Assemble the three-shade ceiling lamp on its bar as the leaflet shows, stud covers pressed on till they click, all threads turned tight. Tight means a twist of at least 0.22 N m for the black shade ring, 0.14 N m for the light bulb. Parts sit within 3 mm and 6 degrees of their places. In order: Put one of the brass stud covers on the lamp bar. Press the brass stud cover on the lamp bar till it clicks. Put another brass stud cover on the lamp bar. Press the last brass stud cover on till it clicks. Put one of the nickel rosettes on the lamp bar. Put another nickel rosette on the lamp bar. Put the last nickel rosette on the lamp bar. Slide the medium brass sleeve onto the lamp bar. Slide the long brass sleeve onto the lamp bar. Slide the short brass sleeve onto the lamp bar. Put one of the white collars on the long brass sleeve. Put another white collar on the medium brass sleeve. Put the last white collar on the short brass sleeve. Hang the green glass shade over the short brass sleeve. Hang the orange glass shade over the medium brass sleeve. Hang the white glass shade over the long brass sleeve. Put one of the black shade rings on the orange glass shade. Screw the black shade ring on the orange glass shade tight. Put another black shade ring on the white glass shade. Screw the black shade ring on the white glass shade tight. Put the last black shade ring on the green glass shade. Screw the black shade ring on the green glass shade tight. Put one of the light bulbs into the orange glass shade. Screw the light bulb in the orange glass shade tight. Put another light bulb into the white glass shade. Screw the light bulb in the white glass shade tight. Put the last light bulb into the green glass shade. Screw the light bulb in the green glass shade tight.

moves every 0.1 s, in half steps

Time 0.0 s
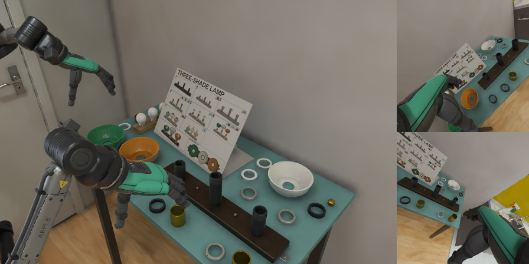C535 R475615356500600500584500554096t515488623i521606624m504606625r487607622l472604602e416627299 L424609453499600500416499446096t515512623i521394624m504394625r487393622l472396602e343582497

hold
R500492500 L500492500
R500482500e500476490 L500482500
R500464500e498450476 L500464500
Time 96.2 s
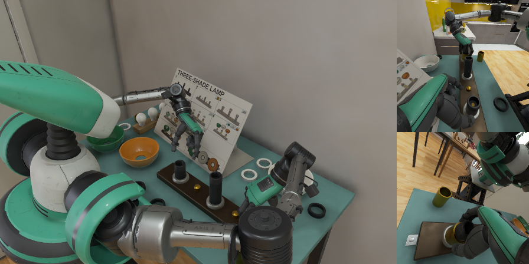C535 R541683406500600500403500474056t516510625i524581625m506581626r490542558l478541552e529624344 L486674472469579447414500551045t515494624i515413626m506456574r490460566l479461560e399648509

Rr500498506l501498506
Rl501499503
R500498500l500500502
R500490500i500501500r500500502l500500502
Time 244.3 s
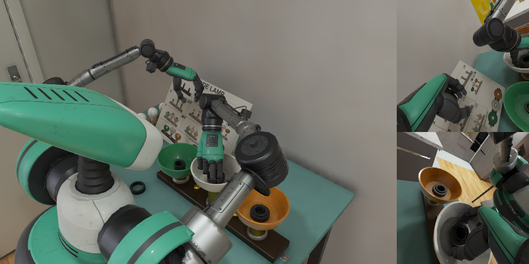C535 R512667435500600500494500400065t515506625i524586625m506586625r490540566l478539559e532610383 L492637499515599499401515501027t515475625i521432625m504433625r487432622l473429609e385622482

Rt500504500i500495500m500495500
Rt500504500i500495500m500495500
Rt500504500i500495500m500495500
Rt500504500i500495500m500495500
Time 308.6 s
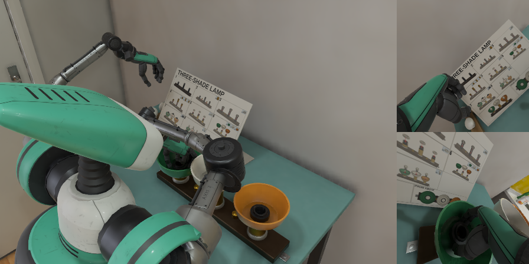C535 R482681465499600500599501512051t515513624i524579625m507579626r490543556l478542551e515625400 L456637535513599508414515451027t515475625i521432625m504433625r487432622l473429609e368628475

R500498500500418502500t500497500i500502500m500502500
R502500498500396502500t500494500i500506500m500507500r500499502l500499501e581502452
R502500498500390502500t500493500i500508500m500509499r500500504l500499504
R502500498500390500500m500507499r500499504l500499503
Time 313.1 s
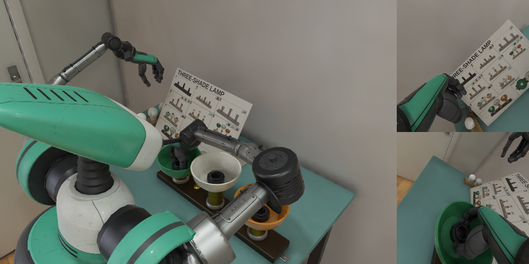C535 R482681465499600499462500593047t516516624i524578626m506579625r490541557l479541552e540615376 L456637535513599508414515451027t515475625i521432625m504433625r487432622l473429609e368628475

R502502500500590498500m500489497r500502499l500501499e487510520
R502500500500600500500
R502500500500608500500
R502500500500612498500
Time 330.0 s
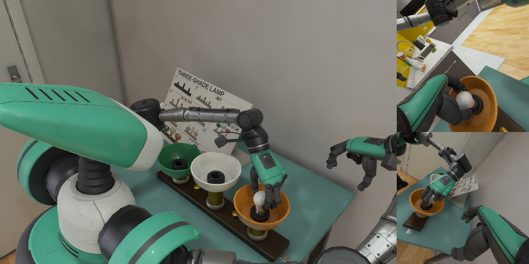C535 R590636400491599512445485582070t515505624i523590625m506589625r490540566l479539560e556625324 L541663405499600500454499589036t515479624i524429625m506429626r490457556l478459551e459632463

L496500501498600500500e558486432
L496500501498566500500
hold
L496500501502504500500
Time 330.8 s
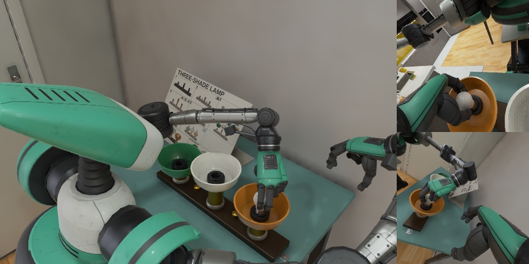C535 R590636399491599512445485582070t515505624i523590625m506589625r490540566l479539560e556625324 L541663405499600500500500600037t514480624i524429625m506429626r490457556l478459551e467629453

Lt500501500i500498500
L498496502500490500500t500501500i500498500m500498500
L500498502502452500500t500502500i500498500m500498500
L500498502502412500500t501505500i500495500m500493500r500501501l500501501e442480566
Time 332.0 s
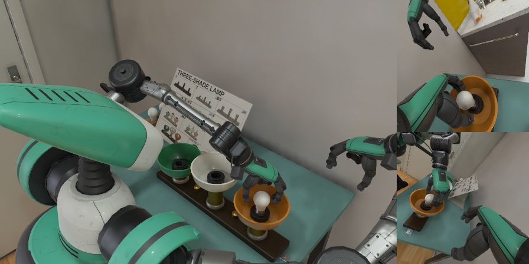C535 R590635400491599512445485582070t515505624i523590625m506589625r490540566l479539560e556625324 L541663406499600499401499489060t515491624i524416625m506416625r490460564l479461557e451600459

L500498498502386498500r500500502e543460418
L502498498502384500500r500500502l500500502e562512433
L502500498500384500500e577562449
L500500500500386502500e578576444
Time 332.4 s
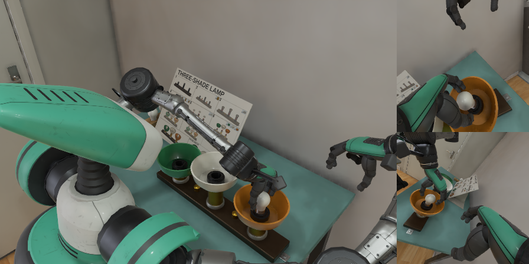C535 R590636399492599512445485582070t515505624i523590625m506589625r490540566l479539560e556625324 L541663406501600499439500421060t515491624i524416625m506416625r490460566l479461559e461600446

L498500500502406502500
L498502498502448502500
L498500498
L496500499500498502500
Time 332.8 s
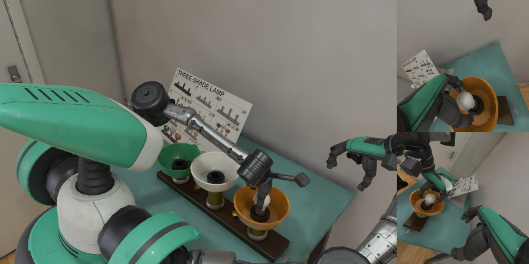C535 R590635399492599512445485582070t515505624i523590625m506589625r490540566l479539560e556625324 L541663406500600500468500405060t515491624i524416625m506416625r490460566l479461560e469606438

hold
L500500500
Lt500495500i500505500m500505500
hold
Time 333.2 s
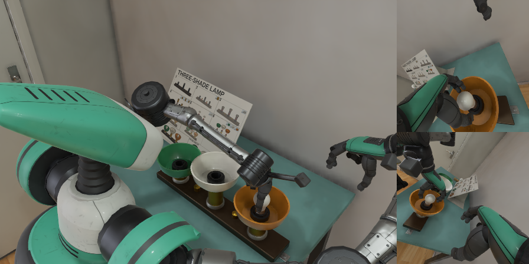C535 R590636400491599512445485582070t515505624i523590625m506589625r490540566l479539560e556625324 L541663406500600500468500405055t515489624i524419625m506418625r490460566l479461560e469606438

Lt500495500i500505500m500505500
Lt500496500i500505500m500505500
Lt500496500i500505500m500505500
Lt500496500i500505500m500505500
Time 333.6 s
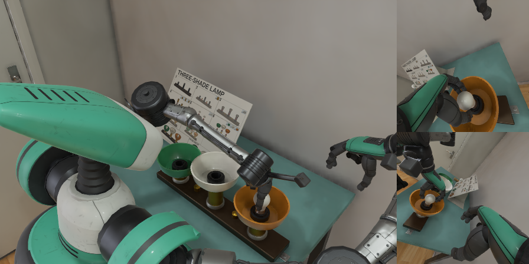C535 R590636400491599512445485582070t515505624i523590625m506589625r490540566l479539560e556625324 L541663406500600500468500405044t515483624i524425625m506425625r490460566l479461560e469606438

Lt500496500i500505500m500505500
Lt500496500i500505500m500505500
Lt500498500i499501500m500501500
Lt501489498i499505499m500504498r500500498l500500498
Lt502480496i499509498m500508497r500500497l501500497
Lt502477495i499511498m500510497
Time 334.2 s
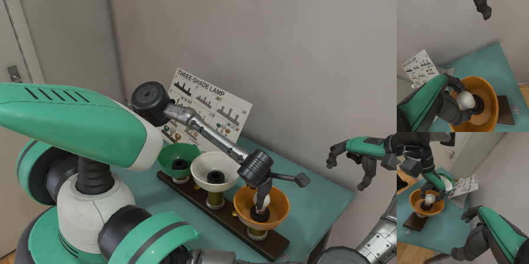C535 R590636400491599512445485582070t515505624i523590625m506589625r490540566l479539560e556625324 L541663406500600500468500405038t515480624i524427625m506428625r490460564l479461557e469606438

L500498500500520500500r500500497l501499497
L500498500500562500500t502477495i498513498m500512497r500500497e479516558
L500498500500596500500i498513497l500500498
L500500500498612500500r500500497l500500498
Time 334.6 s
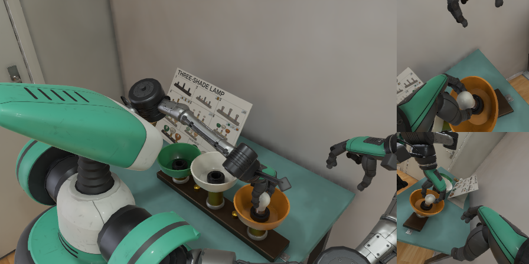C535 R590635400491599512445485582070t515505624i523590625m506589625r490540566l479539560e556625324 L541663406499600500429500430037t515480624i524427626m506428625r490460561l479460555e465609448

L502500500498614500500e445522586
L502500498500614500500t502477494i499512497r500499497l500499498
L500500498500614500500
L500500498498612500500e466550550
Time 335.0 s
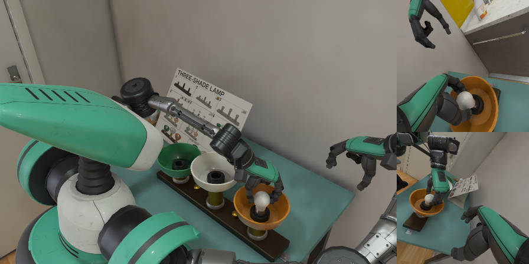C535 R590635400491599512445485582070t515505624i523590625m506589625r490540566l479539560e556625324 L541663406499600500400499502037t515480624i524428625m506428625r490459558l479460552e455615463

L500500498498610500500r499499499l500499499
L500500498500608500500
L500500498500606500500
L500500498500610500500r500499499l500499499e537550476
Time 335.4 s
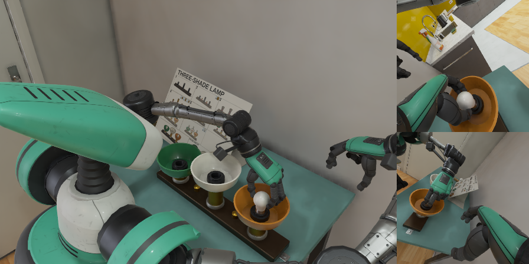C535 R590636400491599512445485582070t515505624i523590625m506589625r490540566l479539560e556625324 L541663405499600500428499569037t515480624i524428625m506429625r490459557l478459552e454627467

L500500498500614500500
L500500498500616500500e562514435
L499500496500606500500e563482425
L499500496500566500500
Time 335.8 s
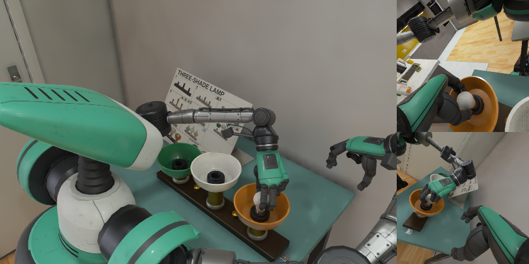C535 R590635400492599512445485582070t515505624i523590625m506589625r490540566l479539560e556625324 L542663405500600500495500600037t515481624i524428625m506429625r490458556l478458551e465630456

L500500498500526500500
hold
hold
L500498498t500483497i499507499m500506498r500499500e498486500
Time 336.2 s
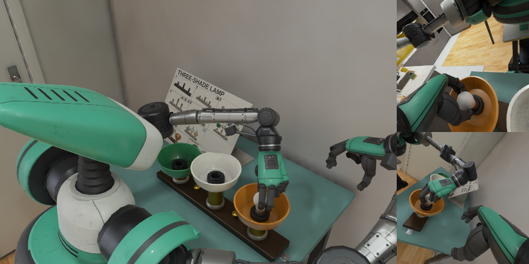C535 R590636400491599512445485582070t515505624i523590625m506589625r490540566l479539560e556625324 L542663405500600499500501600037t516481624i524429625m506430625r490458556l478458551e467629453

L500496498502500500500t500495500i500502500m500502500r500499500e498482500
Lt500501500i500499500m500499500r500501500e498484500
L500498500500490500500t500501500i500499500m500499500r500501500
L500498502500452500500t500501500i500498500m500498500
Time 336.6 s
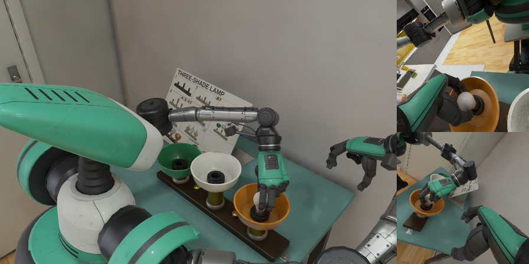C535 R590636399491599512445485582070t515505624i523590625m506589625r490540566l479539560e556625324 L542663405500600500494500600042t516484625i524427625m506428625r490458556l478458551e466626453

L498500502502412500500t500501500i500497500m500497500
L496500503500392500500t500504500i500494500m500492500r500500502l500501501e434460566
L496498501500390498500t500508499i500491500m500489500r500500504l500502503
L498498498500394498500t500506500i500492500r500501503l501502506
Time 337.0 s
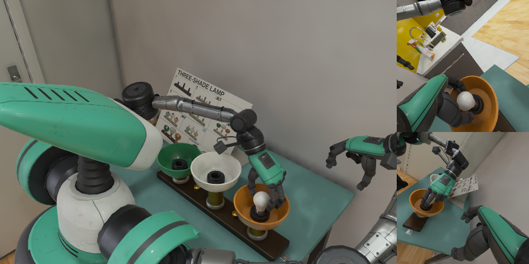C535 R590635400491599512444485582070t515505624i523590625m506589625r490540566l479539560e556625324 L541663405499600501429499571056t515490624i524419625m506419625r490458559l478459553e455619465

L498498498500398498500t500503500r500501506l501501503e463408496
L498500498500400498500l500500502
L498498500500400498500r500500504l500500502
L500498498500398498500r500500502e507414432
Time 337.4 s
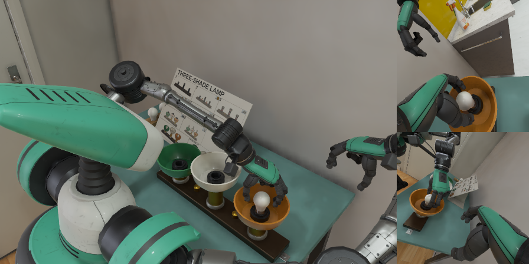C535 R590635400491599512445485582070t515505624i523590625m506589625r490540566l479539560e556625324 L541663405499600500400499508060t515491625i524416625m506416625r490459564l478460557e450601461

L500498500500392498500r500500502
L500500500502388498500l500500502e540466422
L500500500502384500500e560522443
L500500500500384500500e576564455
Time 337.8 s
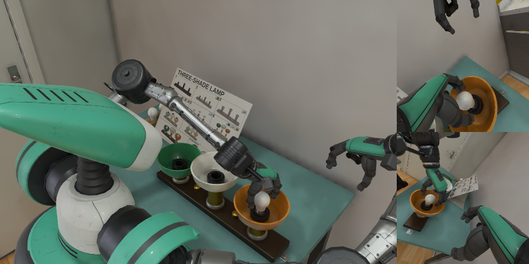C535 R590636399492599512445485582070t515505624i523590625m506589625r490540566l479539560e556625324 L541663405500600499423500436060t515491625i524416625m506416625r490459566l478460559e457594447

L498502502500384500500l501501501e580588456
L496502501500402502500
L495500497500442502500
hold
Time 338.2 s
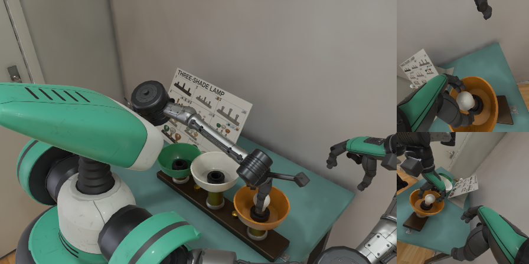C535 R590636399491599512444485582070t515505624i523590625m506589625r490540566l479539560e556625324 L541663405501600499469499405060t515491625i524416625m506416625r490460566l479461560e469606439

hold
hold
hold
Lt500499500i500502500m500502500
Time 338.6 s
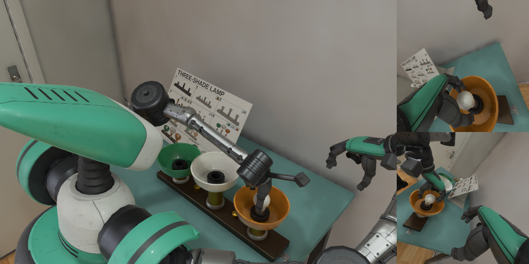C535 R590636400491599512445485582070t515505624i523590625m506589625r490540566l479539560e556625324 L541663406500600499469499405060t515491625i524416625m506416625r490460566l479461560e469606438

Lt500496500i500505500m500505500
Lm500505500
Lt500496500i500505500m500505500
Lt500496500i500505500m500505500
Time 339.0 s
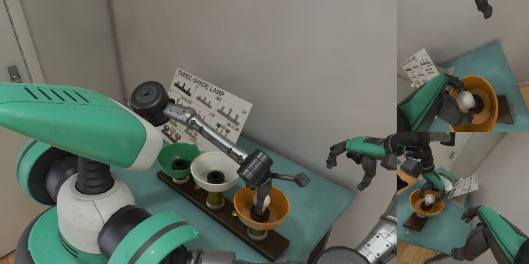C535 R590635400491599512445485582070t515505624i523590625m506589625r490540566l479539560e556625324 L541663405500600499469499405050t515487625i524422625m506422625r490460566l479461560e469606438

Lt500496500i500505500m500505500
Lt500496500i500505500m500505500
Lt500496500i500505500m500505500
Lt499495500i499500500m500501500
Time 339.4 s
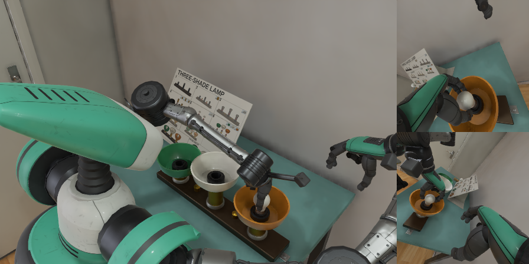C535 R590636400491599512445485582070t515505624i523590625m506589625r490540566l479539560e556625324 L541663406500600499469499405041t516482625i524426626m506427626r490460566l479461560e469606438

Lt499495500
Lt500497499i499503499m500503499
Lt501489498i499509499m500508498r500500498l500500498
Lt502481495i499513497m500512496r500500497l500500497
Lt502478495i499514497m500513496l501500497
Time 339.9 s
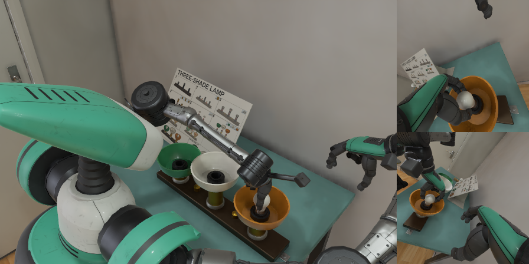C535 R590636400491599512445485582070t515505624i523590625m506589625r490540566l479539560e556625324 L541664406500600499469499405037t515480624i524427625m506428625r490460564l479461557e469606438

L498498498500502500500t502477494r500500497l501499497
L500498498500536500500r500500497e489508532
L500498500500580500500l500500498e472520574
L500498500500608500500r500500497l500500498
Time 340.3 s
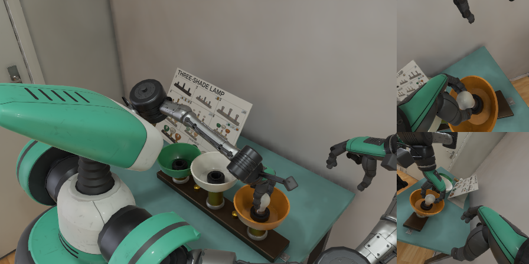C535 R590635399491599512445485582070t515505624i523590625m506589625r490540566l479539560e556625324 L541664406500600499438499422037t515479624i524428625m506428625r490460561l479460555e466608445

L502498500500614500500
L502500498502614500500r500499497l500499498e447524582
L502500498500614500500
L500498498500614500500
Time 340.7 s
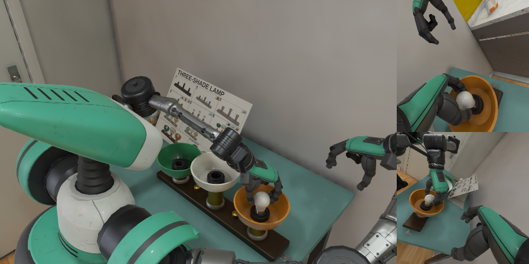C535 R590635400492599512445485582070t515505624i523590625m506589625r490540566l479539560e556625324 L541664406499600500401499490037t515480624i524428625m506428625r490459558l479459552e456613461

L500500498500612500500r499499498l500499499
L502500498500610500500
L502500498500606500500
L502500498500608500500r500498499l500499499e524554488
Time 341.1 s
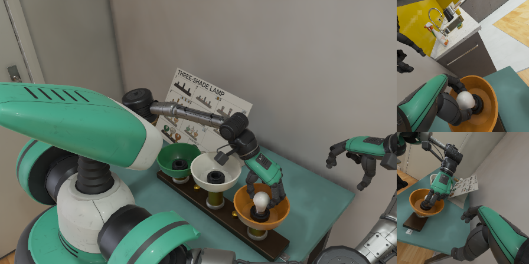C535 R590635400492599512445485582070t515505624i523590625m506589625r490540566l479539560e556625324 L541664405500600501421499561037t515480624i524428625m506429625r490458556l478459551e454626467

L500500498500612500500e539538469
L502500498500616500500
L500500498500616500500e563502429
L500500498498592500500e554480432
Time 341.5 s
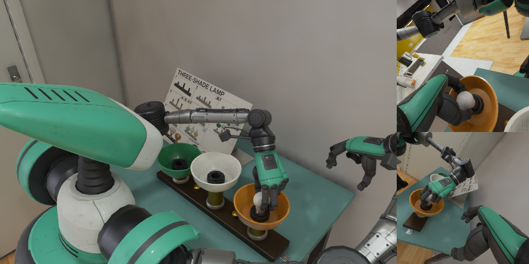C535 R590635400492599512445486582070t515505624i523590625m506589625r490540566l479539560e556625324 L542664405500600500478500598037t516480624i524428625m507429625r490457556l478458551e463631458

L500498498500550500500
hold
hold
hold
Lt500488498i499506499m500505499
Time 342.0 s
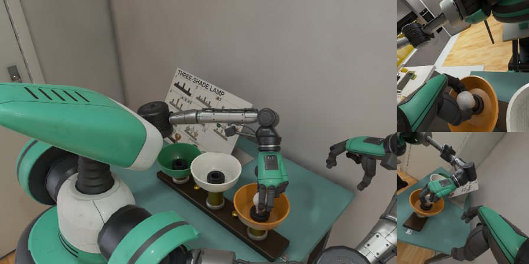C535 R590635400491599512445485582070t515505624i523590625m506589625r490540566l479539560e556625324 L542664405501600499500501600037t517480624i524428625m507429625r490457556l478458551e467629453

Lt500501500i500501500m500501500e498486500
L500496500500498500500i500499500m500499500
L500498500500490500500t500501500i500498500m500498500
L500500500500454500500t500501500i500498500m500498500
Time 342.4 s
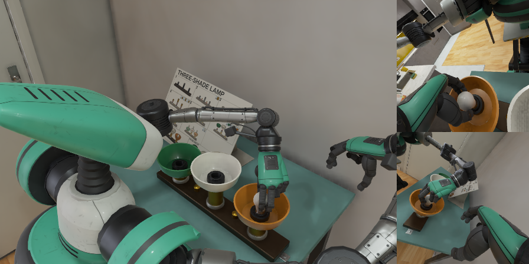C535 R590636399491599512445485582070t515505624i523590625m506589625r490540566l479539560e556625324 L542664405501600500498500600041t517484624i524427625m507428625r490457556l478458551e466627454

L498500502502414500500t500502500i500497500m500497500e442478566
L496498503500392500500t500507500i500492500m500491500r500502504l501502502
L496498501500390498500t499508500i500491500m500490500l500501502
L498498498500394498500t499505500r500502507l500501504e451418520
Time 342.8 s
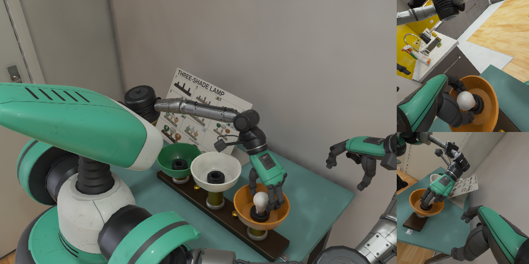C535 R590635400491599512445485582070t515505624i523590625m506589625r490540566l479539560e556625324 L542664406500600501437499577055t516489625i524419625m507420625r490458559l478459552e455620465

L498498498500400498500t499501500r500500504l500501503
L500498498500402498500r500500504l501503504e479398469
L500500500500402498500m500499500r500500502l501502503
L498500500500400498500r500500502l501500504
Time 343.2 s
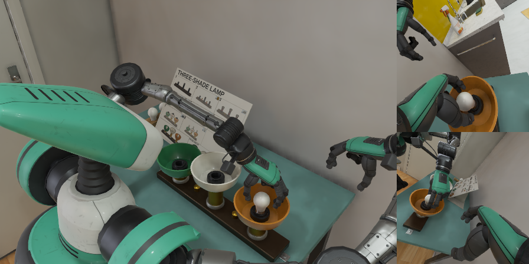C535 R590636399491599512445485582070t515505624i523590625m506589625r490540566l479539560e556625324 L541664405499600501402499519059t516491625i524417625m507417625r490459564l479462557e450601461

L498498500500394498500r500500502e519428418
L500500500500388498500l500500502e538462421
L500498500502384500500r500501501e559514440
L500500498500384500500e576564457
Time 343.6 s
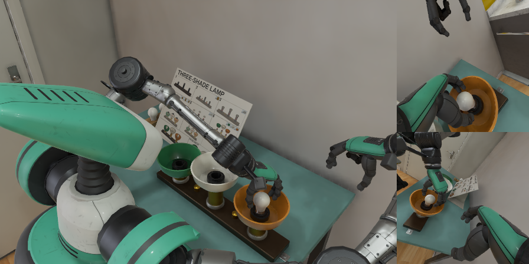C535 R590635399492599512444485582070t515505624i523590625m506589625r490540566l479539560e556625324 L541664406500600500416500446059t515490625i524417625m507416625r490459566l479461560e457594447

L500500500500384500500e582590456
L498504500500398502500e572594456
L496502499500438502500
hold
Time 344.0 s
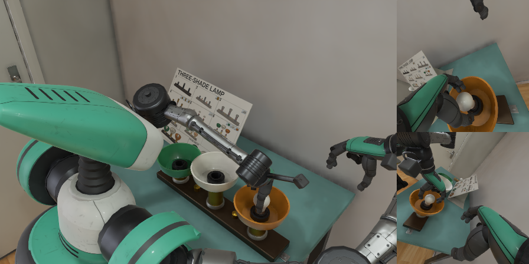C535 R590636400491599512445485582070t515505624i523590625m506589625r490540566l479539560e556625324 L541664406500600500467500406059t515490625i524417625m507416625r490460566l479461560e470609439

hold
L498500500500500502500
hold
L500500500
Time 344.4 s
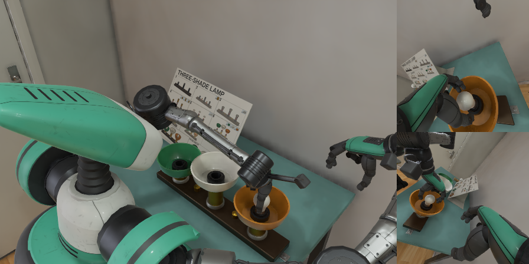C535 R590635400492599512445485582070t515505624i523590625m506589625r490540566l479539560e556625324 L541664406500600500468500405059t515490625i524417625m507416625r490460566l479461560e470609439

Lt500496500i499504500m500504500
Lt500495500i499505500m500505500
Li500505500m500505500
Lt499496500i500505500m500505500
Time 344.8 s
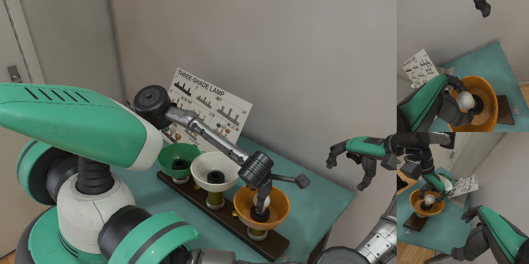C535 R590635400491599512445485582070t515505624i523590625m506589625r490540566l479539560e556625324 L541664406499600500468500405051t516486625i523421625m507420625r490460566l479461560e470609439

Lt499496500i500505500m500505500
Lt500496500i500505500m500505500
Lt500496500i500505500m500505500
Lt500496500i500505500m500505500
